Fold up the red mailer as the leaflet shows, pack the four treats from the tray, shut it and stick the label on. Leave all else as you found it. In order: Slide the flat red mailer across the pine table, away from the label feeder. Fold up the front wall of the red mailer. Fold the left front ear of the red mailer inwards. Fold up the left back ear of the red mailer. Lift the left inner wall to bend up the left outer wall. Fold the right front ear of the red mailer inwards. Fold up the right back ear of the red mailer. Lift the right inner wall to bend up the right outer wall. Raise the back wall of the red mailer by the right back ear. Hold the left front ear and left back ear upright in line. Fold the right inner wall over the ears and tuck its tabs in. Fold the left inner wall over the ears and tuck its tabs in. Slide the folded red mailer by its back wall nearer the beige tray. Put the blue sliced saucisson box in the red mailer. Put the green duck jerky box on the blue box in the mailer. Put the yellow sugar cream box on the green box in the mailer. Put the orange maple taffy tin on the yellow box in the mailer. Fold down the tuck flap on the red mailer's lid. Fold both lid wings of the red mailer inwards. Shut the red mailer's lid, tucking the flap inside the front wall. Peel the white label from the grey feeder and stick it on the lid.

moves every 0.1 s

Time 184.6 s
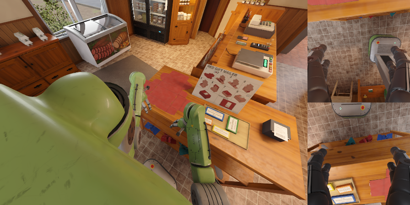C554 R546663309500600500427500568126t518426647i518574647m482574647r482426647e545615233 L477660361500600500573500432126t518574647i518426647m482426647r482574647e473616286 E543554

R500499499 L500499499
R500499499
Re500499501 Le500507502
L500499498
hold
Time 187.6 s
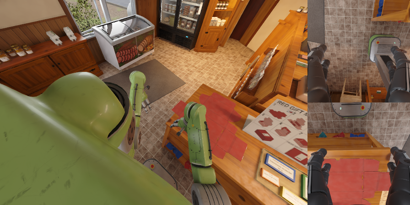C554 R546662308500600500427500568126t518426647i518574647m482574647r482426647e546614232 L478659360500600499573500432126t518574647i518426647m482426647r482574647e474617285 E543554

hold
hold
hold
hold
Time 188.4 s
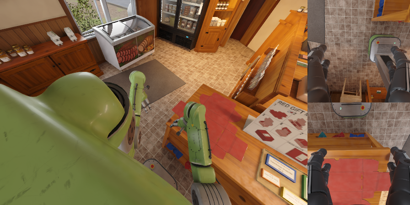C554 R546662309500600500427500568126t518426647i518574647m482574647r482426647e545614233 L477659360500600500573500432126t518574647i518426647m482426647r482574647e473617286 E543554

hold
hold
R500502499 L500502499
R500509499e500509501 L500509499e500509501
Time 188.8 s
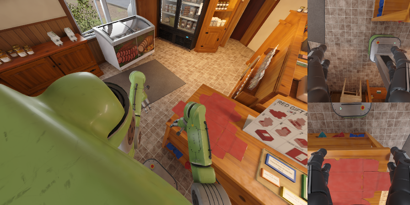C554 R546662309500600500427500568126t518426647i518574647m482574647r482426647e545614234 L477659361500600500573500432126t518574647i518426647m482426647r482574647e473617287 E543554

R500517499e500517500 L500517499e500517500
R500523499e500522500 L500522499e500522500
R500522499e500522500 L500521499e500522500
R500517498e500520500 L500517498e500520500
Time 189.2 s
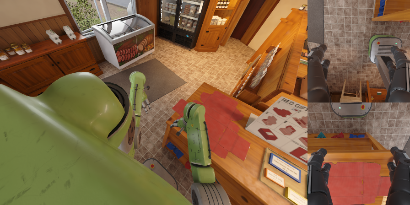C554 R546663309500600500427500568126t518426647i518574647m482574647r482426647e545614233 L477660361500600500573500432126t518574647i518426647m482426647r482574647e473618286 E543554

R500509498 L500509498
hold
hold
hold
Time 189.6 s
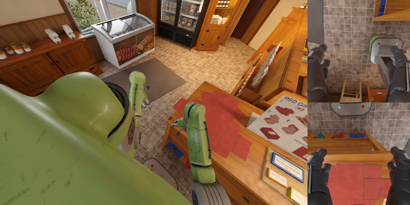C554 R546663309500600500427500568126t518426647i518574647m482574647r482426647e545614233 L477660360500600500573500432126t518574647i518426647m482426647r482574647e473618286 E543554

hold
hold
E486499
E459498
E424495
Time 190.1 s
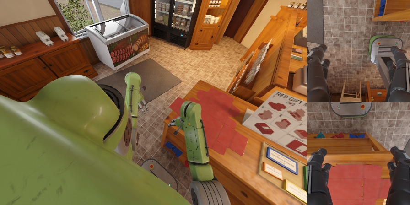C554 R542663311500600500424500565126t518426647i518574647m482574647r482426647e545614235 L471660359500600500576500435126t518574647i518426647m482426647r482574647e470618285 E540554

E394494
E377493
E378493
E397494
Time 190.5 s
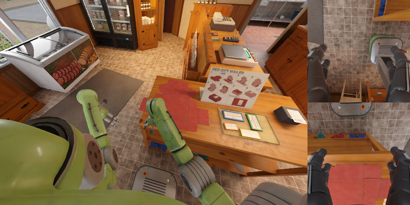C552 R497663321500600500402500518126t518426647i518574647m482574647r482426647e537615257 L412660328500600500598500482126t518574647i518426647m482426647r482574647e448618263 E510552

E431496
hold
hold
hold
